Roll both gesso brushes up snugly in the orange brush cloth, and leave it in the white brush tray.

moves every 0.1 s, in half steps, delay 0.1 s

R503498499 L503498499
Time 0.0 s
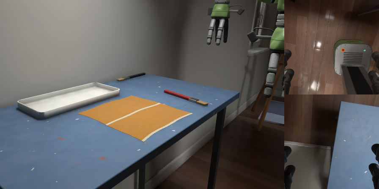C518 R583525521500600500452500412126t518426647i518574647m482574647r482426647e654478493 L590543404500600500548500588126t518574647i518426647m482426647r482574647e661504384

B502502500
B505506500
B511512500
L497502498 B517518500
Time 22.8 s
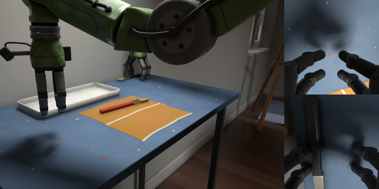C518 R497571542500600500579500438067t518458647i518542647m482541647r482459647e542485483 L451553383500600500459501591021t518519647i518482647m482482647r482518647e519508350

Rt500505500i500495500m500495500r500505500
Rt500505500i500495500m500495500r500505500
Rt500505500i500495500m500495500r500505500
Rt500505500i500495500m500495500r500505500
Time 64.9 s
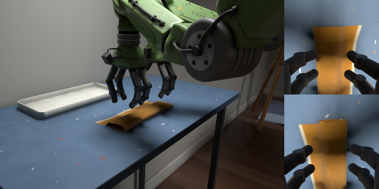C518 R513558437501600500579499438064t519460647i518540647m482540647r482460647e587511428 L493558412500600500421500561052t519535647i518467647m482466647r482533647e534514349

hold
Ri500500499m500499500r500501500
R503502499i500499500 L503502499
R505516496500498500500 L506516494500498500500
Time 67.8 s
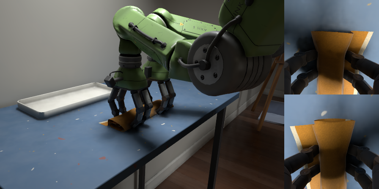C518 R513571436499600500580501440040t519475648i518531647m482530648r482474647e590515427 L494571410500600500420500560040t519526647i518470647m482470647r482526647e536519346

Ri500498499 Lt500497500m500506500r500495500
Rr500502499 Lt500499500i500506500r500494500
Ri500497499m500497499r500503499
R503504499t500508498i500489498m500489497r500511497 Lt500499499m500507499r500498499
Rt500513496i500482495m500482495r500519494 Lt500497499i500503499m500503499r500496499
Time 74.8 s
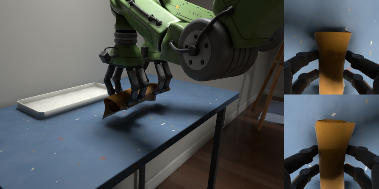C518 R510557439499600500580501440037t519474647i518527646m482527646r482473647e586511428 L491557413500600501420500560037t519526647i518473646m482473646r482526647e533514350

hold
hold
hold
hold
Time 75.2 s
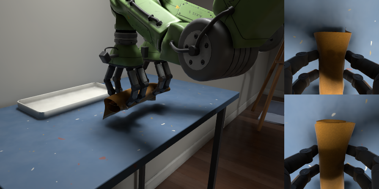C518 R510557438499600500580501440037t519474647i518527646m482527646r482473647e586511428 L491557413500600501420500560037t519526647i518473646m482473646r482526647e533514350

hold
hold
hold
hold
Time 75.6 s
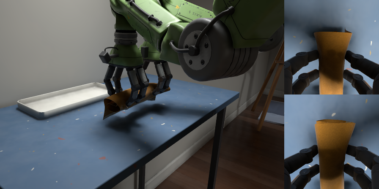C518 R510557438499600500580501440037t519474647i518527646m482527646r482473647e586511428 L491557413500600501420500560037t519526647i518473646m482473646r482526647e533514350

hold
hold
hold
hold
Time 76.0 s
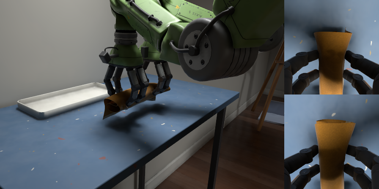C518 R510557438499600500580501440037t519474647i518527646m482527646r482473647e586511428 L491557413500600501420500560037t519526647i518473646m482473646r482526647e533514350

hold
hold
hold
hold
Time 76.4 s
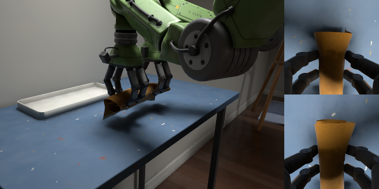C518 R510557438499600500580501440037t519474647i518527646m482527646r482473647e586511428 L491557413500600501420500560037t519526647i518473646m482473646r482526647e533514350

hold
hold
hold
hold
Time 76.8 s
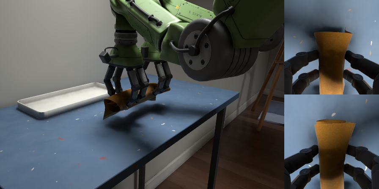C518 R510557438499600500580501440037t519474647i518527646m482527646r482473647e586511428 L491557413500600500420500560037t519526647i518473646m482473646r482526647e533514350

hold
hold
hold
hold
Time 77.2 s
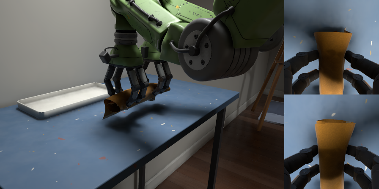C518 R510557438499600500580501440037t519474647i518527646m482527646r482473647e586511428 L491557413500600500420500560037t519526647i518473646m482473646r482526647e533514350

hold
L506498494
hold
hold
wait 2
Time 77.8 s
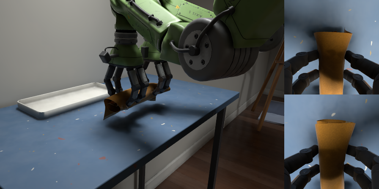C518 R510557438499600500580501440037t519474647i518527646m482527646r482473647e586511428 L492557413500600500420500560037t519526647i518473646m482473646r482526647e533514350

hold
hold
hold
hold
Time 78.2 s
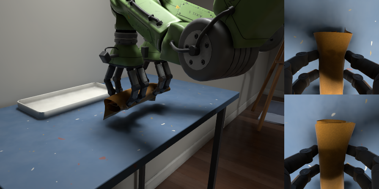C518 R510557438499600500580501440037t519474647i518527646m482527646r482473647e586511428 L492557413500600500420500560037t519526647i518473646m482473646r482526647e533514350

hold
hold
hold
hold
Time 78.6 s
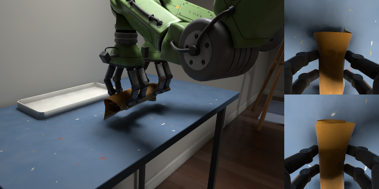C518 R510557438499600500580501440037t519474647i518527646m482527646r482473647e586511428 L492557413500600500420500560037t519526647i518473646m482473646r482526647e533514350

hold
hold
hold
hold
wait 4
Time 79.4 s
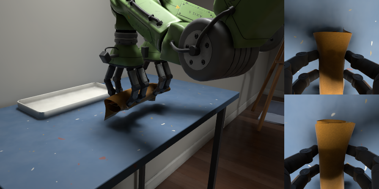C518 R510557438499600500580501440037t519474647i518527646m482527646r482473647e586511428 L492557413500600500420500560037t519526647i518473646m482473646r482526647e533514350

hold
hold
hold
hold
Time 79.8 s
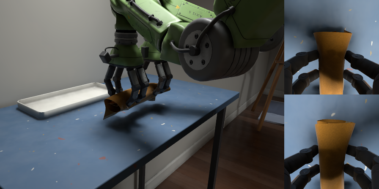C518 R510557438499600500580501440037t519474647i518527646m482527646r482473647e586511428 L492557413500600500420500560037t519526647i518473646m482473646r482526647e533514350

hold
hold
hold
hold
